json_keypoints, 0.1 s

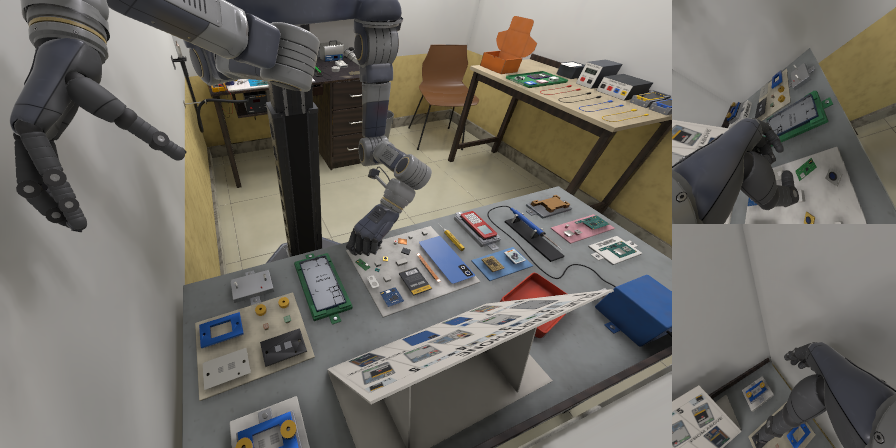R 613 -332 471, 38 43 -82, 58 -80 -15, 96, tips 15 -12 123, 21 106 124, 4 106 125, -13 107 122, -28 104 102. L 458 39 60, 11 -7 -99, -28 95 -10, 17, tips 17 -23 106, 18 -67 108, 6 -43 75, -10 -40 66, -21 -39 60. Base. Camera 933 -218 654, -69 25 -68, 34 94 1
{"right": {"points": [567.7, -383.6, 569.3, 579.4, -285.5, 479.8, 647.1, -378.0, 462.4], "thumb": [14.9, -12.0, 123.1], "index": [21.1, 105.7, 124.2], "middle": [3.9, 106.3, 125.3], "ring": [-12.5, 106.7, 121.6], "little": [-28.1, 104.4, 102.2]}, "left": {"points": [444.8, 48.1, 179.2, 452.6, 57.1, 58.3, 463.1, 21.5, 62.1], "thumb": [16.6, -23.1, 106.2], "index": [17.5, -67.4, 107.9], "middle": [6.3, -43.4, 74.7], "ring": [-9.9, -40.1, 66.1], "little": [-21.2, -38.9, 60.0]}, "base": [0.0, 0.0, 0.000]}

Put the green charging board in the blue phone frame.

{"right": {"points": [567.6, -383.5, 569.3, 579.2, -285.4, 479.9, 647.0, -377.9, 462.5]}, "left": {"points": [448.0, 46.0, 171.5, 452.3, 55.5, 50.7, 461.7, 22.2, 53.5], "thumb": [17.1, -24.5, 106.3], "index": [17.6, -67.2, 107.9], "middle": [6.3, -43.4, 74.6], "ring": [-9.7, -40.2, 66.8], "little": [-20.9, -39.0, 60.0]}, "base": [0.1, 0.0, 0.000]}
